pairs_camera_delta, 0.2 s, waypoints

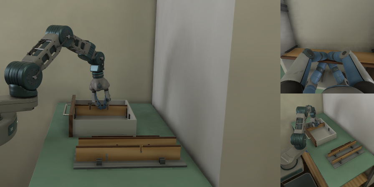R -204 66 1952, 10 95 28, -79 -9 60, 7, tips 0 -13 156, 13 0 157, 0 13 156, -14 0 157. Base. Camera 534, 4 -98 -20

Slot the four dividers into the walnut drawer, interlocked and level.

position x=+0 y=+8 z=+1 rotation rx=+0.1 ry=+0.0 rz=+0.0 grip=-7 thumb thumb_x=+0 thumb_y=+17 thumb_z=-10 index index_x=-29 index_y=+0 index_z=-21 middle middle_x=-2 middle_y=-29 middle_z=-21 ring ring_x=+30 ring_y=+0 ring_z=-21 | base forward=+0 left=+0 turn_left=+0.0
